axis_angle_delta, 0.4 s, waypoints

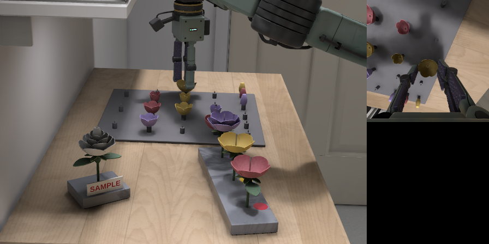R 703 -199 904, 0 0 -100, 29 -96 0, 45. Base. Camera 702 1134 1327, 0 -93 -37, -100 -1 3

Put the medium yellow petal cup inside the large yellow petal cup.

position: -0.2 1.4 4.9; rotation: -0.14 -0.11 0.98 0.5; gripper: 4.3
base: 0.0 0.0 0.0
